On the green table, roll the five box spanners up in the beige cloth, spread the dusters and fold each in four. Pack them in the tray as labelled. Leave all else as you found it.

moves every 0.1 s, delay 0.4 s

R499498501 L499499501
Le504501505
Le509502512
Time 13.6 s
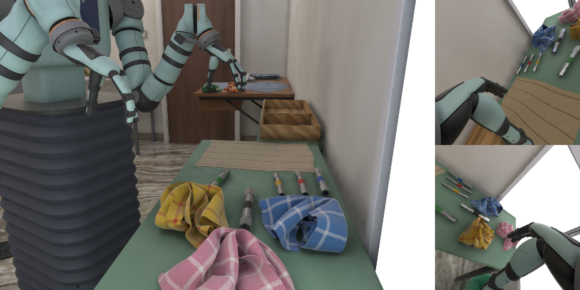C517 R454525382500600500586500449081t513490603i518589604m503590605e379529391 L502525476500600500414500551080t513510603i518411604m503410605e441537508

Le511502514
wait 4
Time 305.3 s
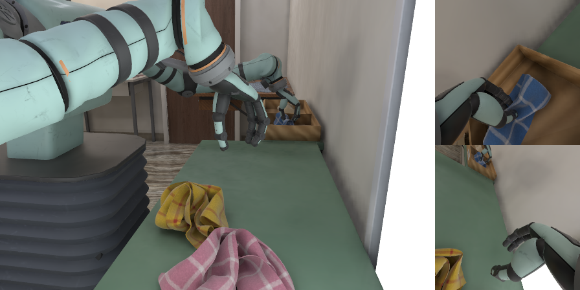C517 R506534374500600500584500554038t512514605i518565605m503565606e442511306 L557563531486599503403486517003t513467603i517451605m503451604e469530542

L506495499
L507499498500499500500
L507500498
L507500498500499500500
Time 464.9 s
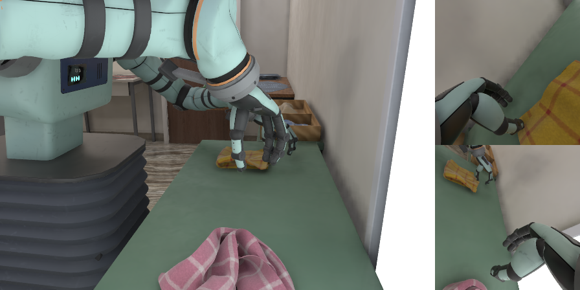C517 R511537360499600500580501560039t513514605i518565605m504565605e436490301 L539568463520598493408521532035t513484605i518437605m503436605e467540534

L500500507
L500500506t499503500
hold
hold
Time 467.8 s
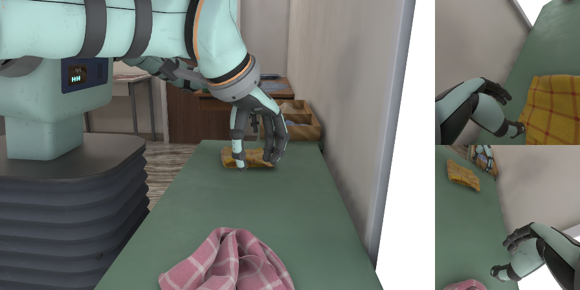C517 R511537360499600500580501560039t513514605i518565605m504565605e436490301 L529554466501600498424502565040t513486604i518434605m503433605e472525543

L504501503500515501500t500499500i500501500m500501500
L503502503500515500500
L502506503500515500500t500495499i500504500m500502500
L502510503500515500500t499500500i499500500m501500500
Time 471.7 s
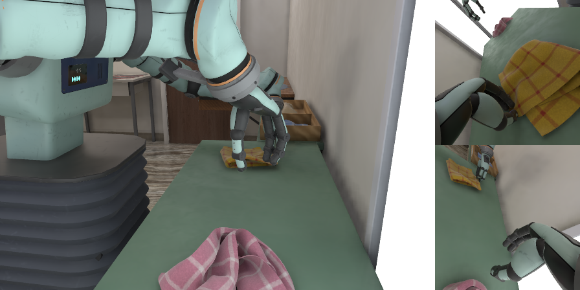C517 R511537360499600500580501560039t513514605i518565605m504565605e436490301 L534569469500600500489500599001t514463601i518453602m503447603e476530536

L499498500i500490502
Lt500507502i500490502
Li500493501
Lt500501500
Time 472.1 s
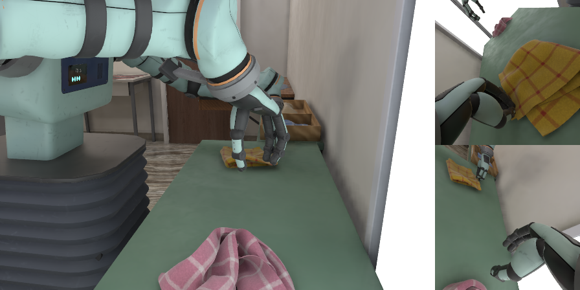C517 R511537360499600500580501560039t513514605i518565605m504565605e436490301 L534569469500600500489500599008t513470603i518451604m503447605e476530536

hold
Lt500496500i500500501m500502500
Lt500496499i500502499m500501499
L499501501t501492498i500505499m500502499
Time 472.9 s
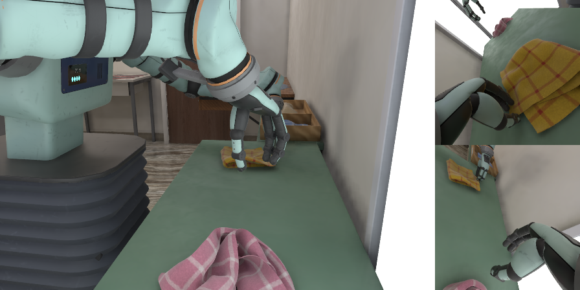C517 R511537360499600500580501560039t513514605i518565605m504565605e436490301 L534569469500600500489500599013t513472604i518446605m503447605e476530536

Lt500494498i500504499
L499500500t500497499m500502500
L499500500
Lm500501500
Lt500499500i500502500
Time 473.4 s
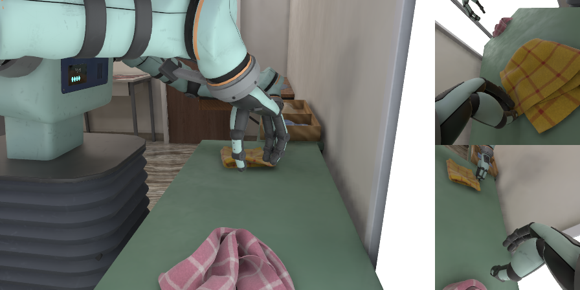C517 R511537360499600500580501560039t513514605i518565605m504565605e436490301 L534569469500600500489500599001t514464602i518451604m503449604e476530536

L499501501t500498500m500501500
hold
Li500502500
Lt500498499m500501500
L499500501i500502500
Lm500501500
hold
Lt501498500
hold
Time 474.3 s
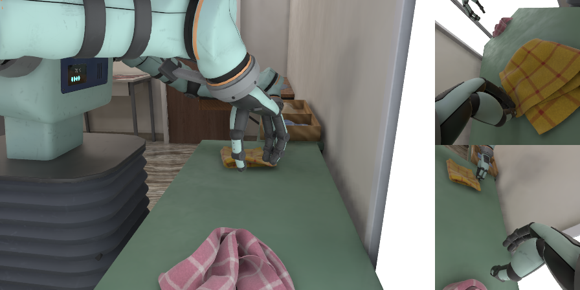C517 R511537360499600500580501560039t513514605i518565605m504565605e436490301 L534569469500600500489500599000t513462602i518454604m504453604e476530536

L500501501i500502500m500501500
Li500503499
L499500501t500498499
L498498502m500501499
L497494502500499500500
L497491502500498500500m500501500
L497490502
L496490501500499500500t500506503i500498502m500499502
L497493500t500502502i500501501m500503501
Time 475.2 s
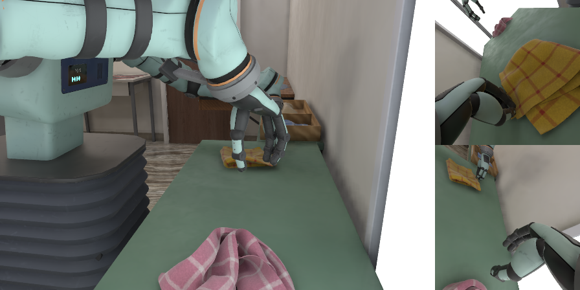C517 R512537360499600500580501560039t513514605i518565605m504565605e436490301 L534569469500600500489500599000t513462602i518454604m504454604e476529536

Lt500501502i500503501
Lt500498501i500505500m500504500
L499498500t501500500i500503500m500499500
L500497497500501500500t500502500i500500499m500497500
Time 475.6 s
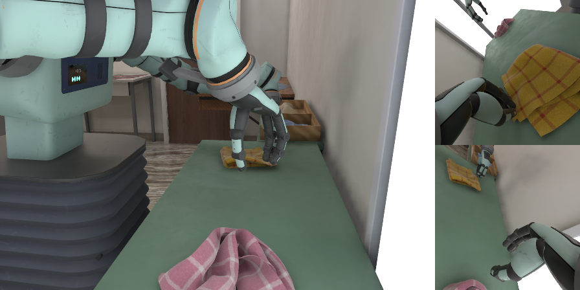C517 R511537360499600500580501560039t513514605i518565605m504565605e436490301 L533565470500600500487500599000t512465604i518453605m504454605e475528538

L500495495500502500500m500498500
L501495494t500507500i500491501m500493500
L501495494500502500500t500503500i500497500m500498500
L501495495t500507500i500493500m500493500
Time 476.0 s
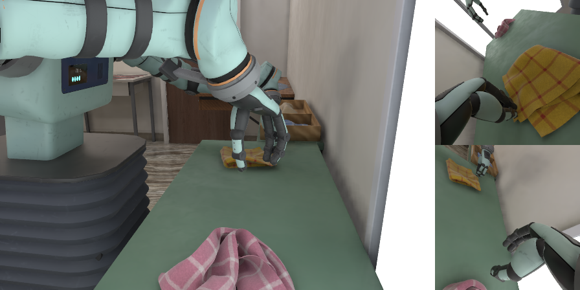C517 R511537360499600500580501560039t513514605i518565605m504565605e436490301 L533565469500600500488500599000t512466605i518456605m504455605e476527538

L501496495500502500500t500502500i500499500m500498500
L500498496t500507500i500493500m500493500
L500500497t500502500i500498500m500498500
L500501497t500507500i500493500m500494500
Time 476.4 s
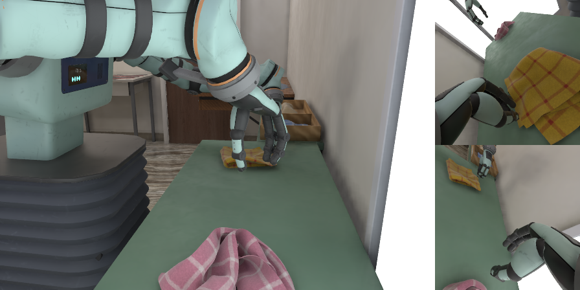C517 R511537360499600500580501560039t513514605i518565605m504565605e436490301 L534563467500600500490500600007t512471605i518451605m503451605e478527536

L500502497t501502500i500498500m500499500
L500502498t501506500i500494500m500494500
L500501498t500507500i500493500m500493500
Lm500493500
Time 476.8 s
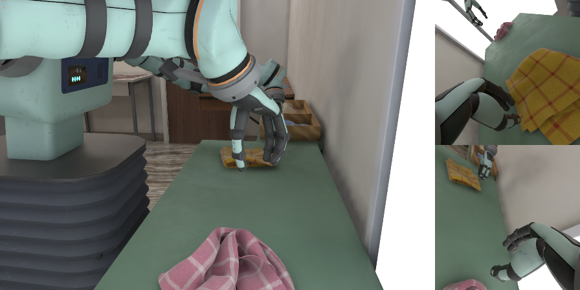C517 R511537360499600500580501560039t513514605i518565605m504565605e436490301 L534564465500600500492500600018t512476605i518445606m503445605e479527534

L499499500
hold
hold
L499503500
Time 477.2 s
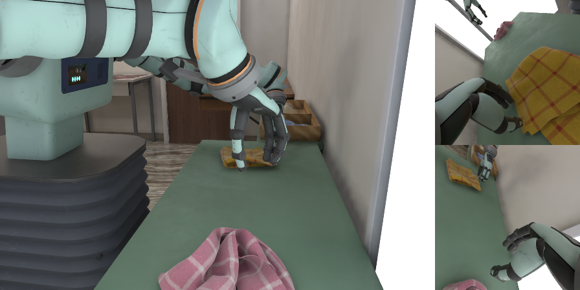C517 R511537360499600500580501560039t513514605i518565605m504565605e436490301 L535565464500600500492500600033t512483605i518438606m503438605e480528533

L498507501
L497508501499500499500
L498507501
hold
L499500500
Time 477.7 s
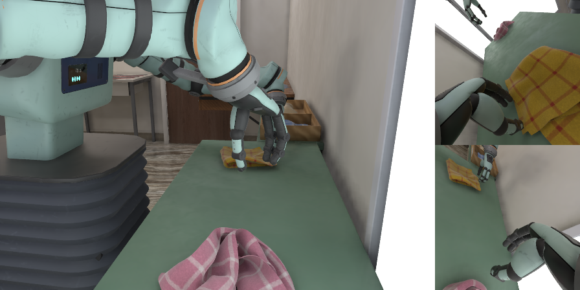C517 R511537360499600500580501560039t513514605i518565605m504565605e436490301 L535566464500600500492500600035t512484605i518437606m503436605e479529533

hold
Li499500500
hold
L499500500
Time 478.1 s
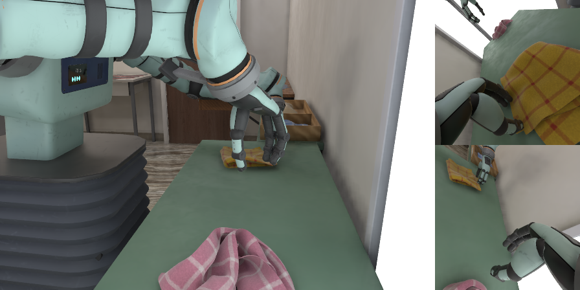C517 R511537360499600500580501560039t513514605i518565605m504565605e436490301 L534569464501600499492501600035t512484605i518437606m503436605e478530533

L499501500
Lt501501500
L499501501t501501499i500499499
hold
Lt501500500
L499501500t501492499i500505500m500503499
Lt502482497i500511499m500506499
Lt502473493i500517497m500509498
Lt502477493i500516496m500509498
L499501501t501489497i500509498m500507499
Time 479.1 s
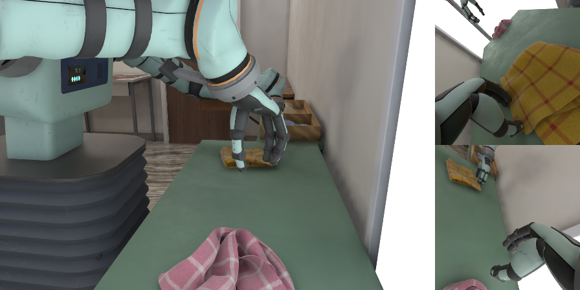C517 R511537360499600500580501560039t513514605i518565605m504565605e436490301 L534569464501600499492501600036t512485604i517436604m503436605e478530533

Lt500500501i500503500m500503500
L499501500t500503502i500501501
L499501500t499504502m500500501
Lt499506502i500499501m500499501
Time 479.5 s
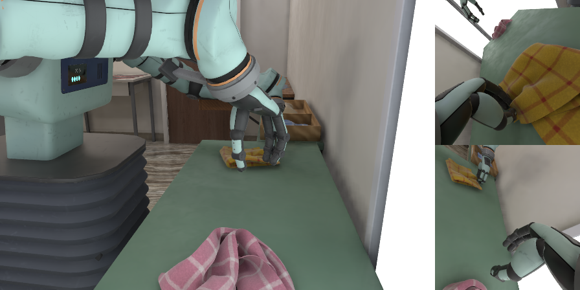C517 R511537360499600500580501560039t513514605i518565605m504565605e436490301 L534570464500600499492501600001t514463600i518450603m503447603e478530533

Lt499510502i500494501m500496501
Lt499512503i500492502m500495501
Li500491502
Lt500506501i500490502
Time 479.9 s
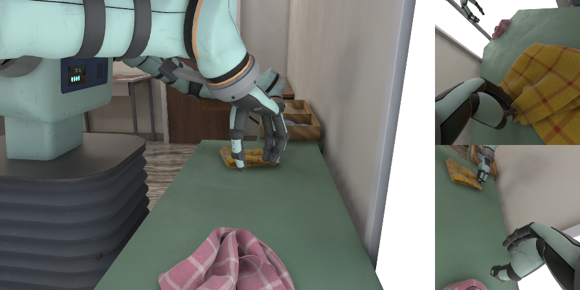C517 R511537360499600500580501560039t513514605i518565605m504565605e436490301 L534569464501600499492501600004t513466602i518451603m503448604e478530533

Lt500505500i500490502
Lt501504500i501491502
Lt501500500i501496501m500501500
L499501500t501493499i500499500
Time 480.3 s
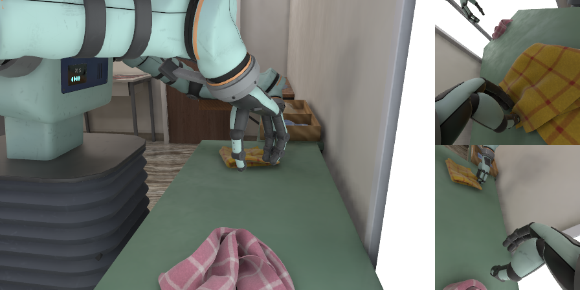C517 R511537360499600500580501560039t513514605i518565605m504565605e436490301 L534569464501600499492501600019t512477604i517447604m503443605e478530533

Lt501486497i500505499m500504499
L499501500t502480494i500509498m500506498
Lt501484495i500509498
Lt500494498i500504499
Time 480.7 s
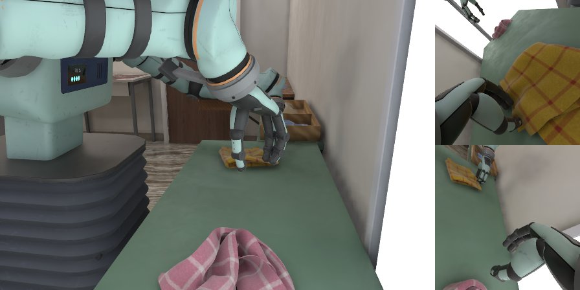C517 R511537360499600500580501560039t513514605i518565605m504565605e436490301 L534569464501600499492501600022t513479604i518445604m503443605e478530533

Lt500500501i500502500
Lt500502502i500500501m500499501
Lt500504502i500499501
Lt500503501i500500501
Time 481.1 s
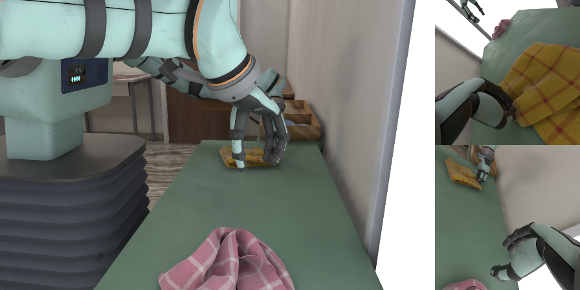C517 R511537360499600500580501560039t513514605i518565605m504565605e436490301 L534569464500600499492501600001t514464601i518450603m503449603e478531533

Lt500497499i500503500m500502500
Lt500495499
Lt500494498i500504499m500503500
Lt500494498
Li499505499m500502500
L499500501t501494498
Lm500502499
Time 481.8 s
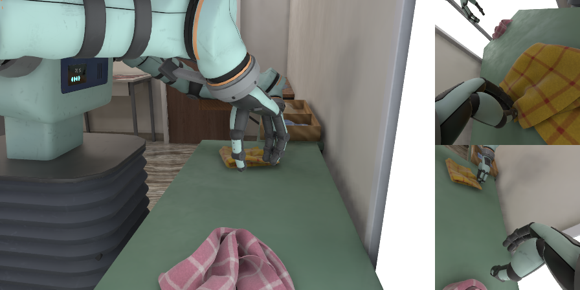C517 R511537360499600500580501560039t513514605i518565605m504565605e436490301 L534569464501600499492501600001t513465602i518451604m503451604e478530533

L499501501t501493498i500505498
Lm500501500
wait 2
L498497502500499500500i500506498m500501500
L497494502501498500500
L496492502501497500500
L496490503t501494498
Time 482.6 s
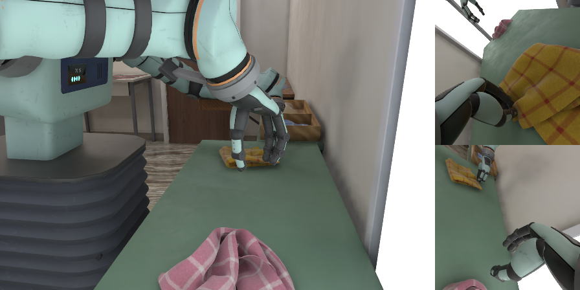C517 R511537360499600500580501560039t513514605i518565605m504565605e436490301 L534569464501600499492501600000t513464603i518452604m503453604e478530533

L496490503500498501500
L497491502500498501500i499506498
L498494501
Lt501493498
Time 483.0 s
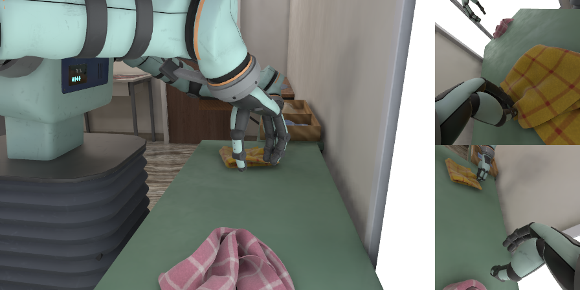C517 R512537360499600500580501560039t513514605i518565605m504565605e436490301 L533567465500600500488500599000t513463603i518452604m503454604e477529535

hold
Li500507498m500501500
L498498500t501493497
L495493500500499500500
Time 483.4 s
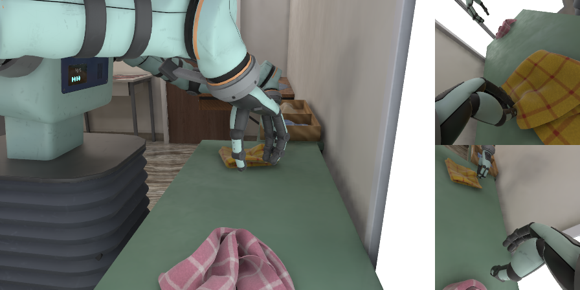C517 R511537360499600500580501560039t513514605i518565605m504565605e436490301 L532564465499600500486500599000t513463603i517452605m503454604e477527536

L492488501500498499500i499508498m500501500
L490485501499499499500
L489485501499499500500
L489490501t502492497
L488494503500499500500i500507497m500501500
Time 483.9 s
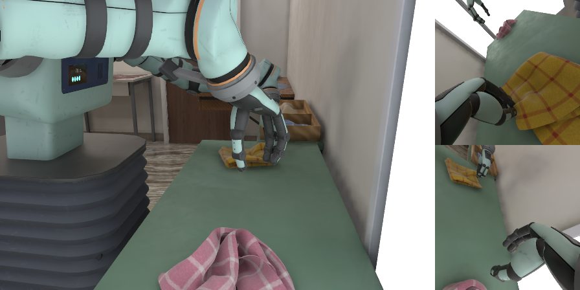C517 R511537360499600500580501560039t513514605i518565605m504565605e436490301 L531562465500600501485499599000t512463603i518452605m503455604e477526538

L488496503500498500500
L488496503
L488496504500499500500
L488496504500499500500
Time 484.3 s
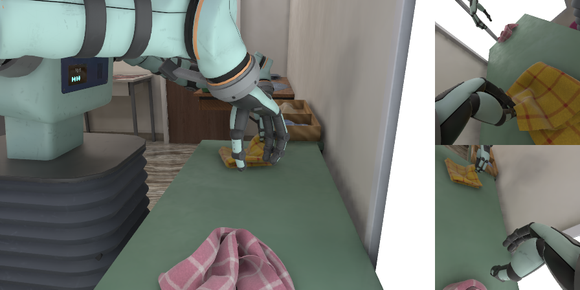C517 R511537360499600500580501560039t513514605i518565605m504565605e436490301 L526558466500600500483500599000t512463603i517453605m503456604e474524541

L492497502
hold
hold
hold
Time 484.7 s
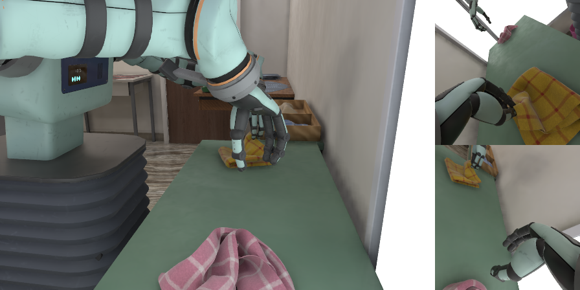C517 R511537360499600500580501560039t513514605i518565605m504565605e436490301 L521556468501600500481500598000t512463603i518453605m503456604e471522545

hold
L499498500
hold
hold
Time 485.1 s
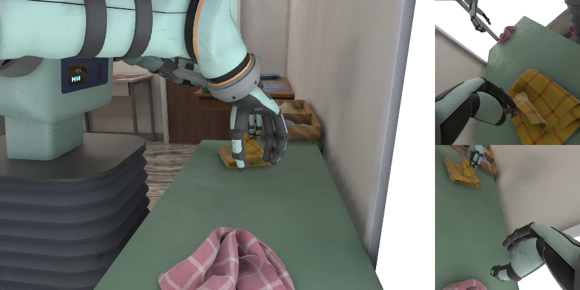C517 R511537360499600500580501560039t513514605i518565605m504565605e436490301 L521556467500600500481500598000t512463603i518453605m503456604e471522545

hold
hold
hold
hold
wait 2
